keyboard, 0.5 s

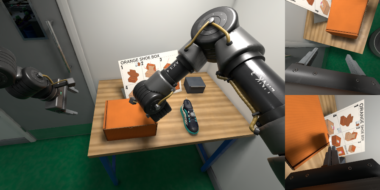R 34 480 473, -9 59 81, -7 -81 58, 0. L -294 430 400, 19 87 45, 12 44 -89, 88. Base. Camera 696, 0 70 72, 100 0 0

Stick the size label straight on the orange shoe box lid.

R> a67 f4 s16 q1
